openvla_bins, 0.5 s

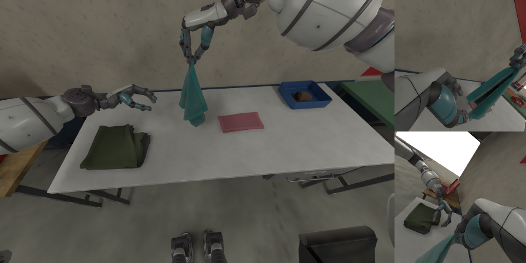R -22 -268 476, -26 52 81, -95 -31 -10, 0, tips 20 47 153, 30 62 155, 9 62 154. L -220 -133 612, 89 36 27, -16 81 -57, 41, tips 21 -27 153, 30 -89 155, 6 -89 154. Base. Head -6 54. Camera 1485, 0 -58 -81

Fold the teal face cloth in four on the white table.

128 125 130 128 138 142 0 128 128 128 128 128 128 128 128 128 128 128 128 128 125 123 88 128 128 128 128 128 128 128 128 128 128 128 128 128 128
